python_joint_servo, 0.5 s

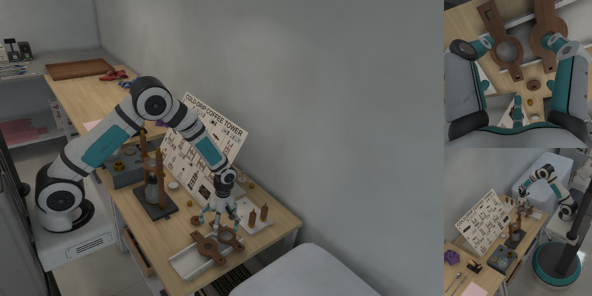R joints 9 43 105 0 33 -122, 571 -84 106, -1 0 -100, -39 92 1, 126, tips 0 -71 147, 68 -22 147, 42 57 146, -42 58 147, -68 -22 147. Torso joints 700. Base. Camera 35 -762 1012, 51 67 -54, 82 -57 6
arm.servo_j([0.165, 0.750, 1.826, 0.004, 0.574, -2.135])
arm.gripper.move(0.126)
arm.move_thumb(0.000, -0.071, 0.147)
arm.move_index(0.068, -0.022, 0.147)
arm.move_middle(0.042, 0.057, 0.146)
arm.move_ring(-0.042, 0.058, 0.147)
arm.move_little(-0.068, -0.022, 0.147)
torso.move(0.700)
base.move(0.000, 0.000, 0.000)

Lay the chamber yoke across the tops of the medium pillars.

arm.servo_j([0.199, 0.888, 1.706, 0.001, 0.545, -2.185])
arm.gripper.move(0.127)
arm.move_little(-0.068, -0.022, 0.146)
